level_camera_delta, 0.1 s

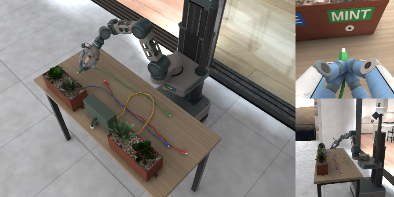R -424 1338 1324, -57 69 -46, -6 51 85, 0, tips 0 -7 160, 12 0 160, 0 11 160, -15 0 159. Camera 1415, -1 78 62, 100 1 0

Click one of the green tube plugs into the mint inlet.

R460517493498490501500t500511494i486500493m500486493r511500495
